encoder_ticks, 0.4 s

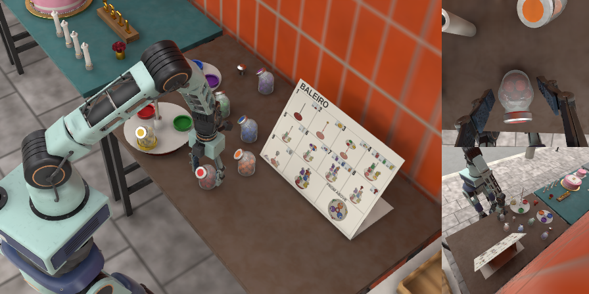R joints 38 53 23 109 -42 27 17, 459 -145 52, -1 1 -100, -2 -100 -1, 80. Torso joints 406. Base. Camera -441 -831 1463, 54 38 -75, 57 -82 0
2476,2652,2310,3287,1566,2360,2245,80,406,0,0,2048

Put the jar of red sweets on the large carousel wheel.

2476,2650,2309,3289,1565,2358,2245,44,406,0,0,2048
